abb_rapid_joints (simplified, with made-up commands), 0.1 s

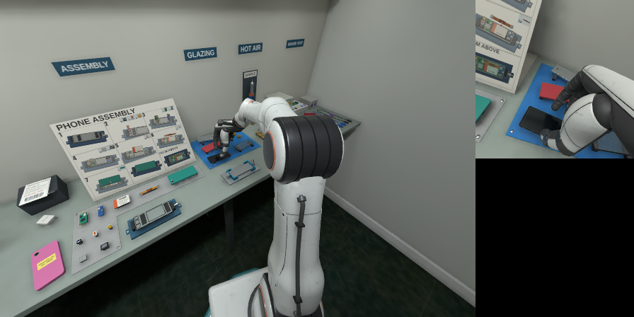R joints 10 17 96 26 50 -53, 697 28 56, -6 27 -96, 98 22 0, 26, tips 21 33 177, 21 99 178, 9 62 106, -14 57 94, -31 55 85. Torso joints 329. Camera 23 132 580, 73 -22 -65, -29 -96 0
MoveAbsJ [9.8,16.8,95.6,26.0,50.4,-53.4], v10, fine, tool0;
g_MoveTo 26.3;
Set_thumb [21.1,33.2,176.5];
Set_index [21.3,99.1,178.3];
Set_middle [8.9,62.4,105.8];
Set_ring [-14.3,57.3,93.6];
Set_little [-30.7,55.1,84.5];
Set_torso [329.0];

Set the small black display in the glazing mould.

MoveAbsJ [9.7,17.2,95.6,26.3,50.1,-53.5], v20, fine, tool0;
Set_thumb [21.3,33.8,176.5];
Set_index [21.1,98.8,178.3];
Set_middle [8.9,62.3,105.0];
Set_ring [-14.4,57.6,93.3];
Set_little [-30.4,55.0,84.6];
